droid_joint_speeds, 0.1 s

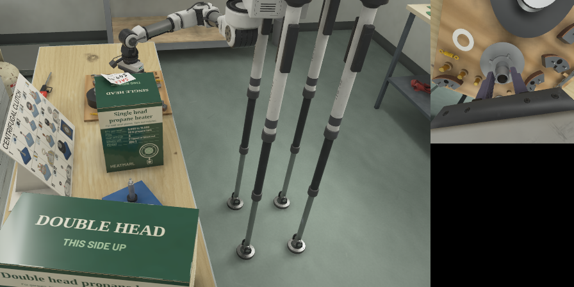R joints 79 80 -100 108 -103 84 -19, 669 -191 68, 0 0 -100, 75 -66 0, 35. Torso joints 676. Base. Camera 556 1378 1035, -14 -76 -64, -99 13 6

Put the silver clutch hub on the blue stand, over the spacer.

[0.00, 0.00, 0.00, 0.00, 0.00, 0.00, 0.00, 0.88, 0.000, 0.000, 0.000, 0.00]
